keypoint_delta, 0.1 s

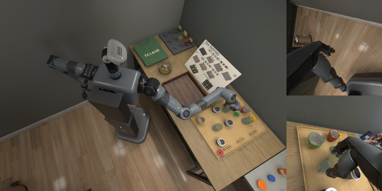R 673 1075 370, -1 100 -1, 94 1 -35, 48, tips 17 12 124, 26 77 125, 6 77 125, -13 40 59. L -640 1317 619, 45 85 -27, 89 -40 22, 96, tips 17 13 122, 29 -106 123, 6 -107 125, -18 -107 121. Base. Camera 2000, -4 91 41, 100 4 0

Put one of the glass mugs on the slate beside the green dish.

R499481501514500493487499504t501517498i499491499m500491498r500500499 L500500500 B500500500
